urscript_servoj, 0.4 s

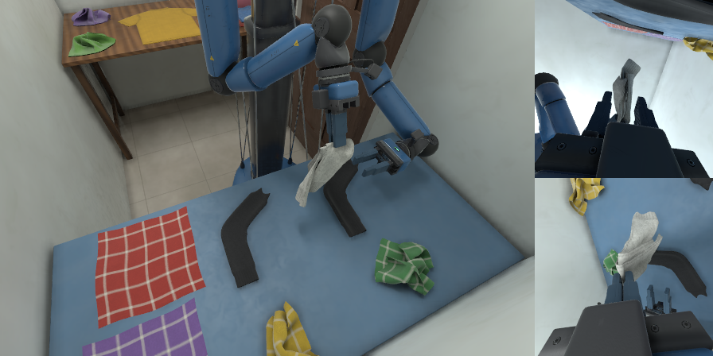R joints -39 -7 139 -22 -106 118, 395 -63 1034, 53 -4 -85, -85 -1 -53, 6. L joints 12 0 69 85 -101 68, 392 60 890, 0 -100 0, 100 0 0, 37. Torso joints 739. Base. Camera 718 -380 1444, -55 25 -79, 39 92 2
servoj([-0.6871, -0.1240, 2.4252, -0.3913, -1.8486, 2.0670]) # right
rq_move(239) # right
servoj([0.2122, 0.0006, 1.1970, 1.4920, -1.7687, 1.1886]) # left
rq_move(155) # left
set_torso([0.739])
set_base([0.000, 0.000, 0.0000])

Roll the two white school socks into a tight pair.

rq_move(236) # right
servoj([0.1707, -0.0459, 1.3514, 1.5243, -1.7360, 1.3010]) # left
rq_move(138) # left
set_base([0.000, 0.000, -0.0006])
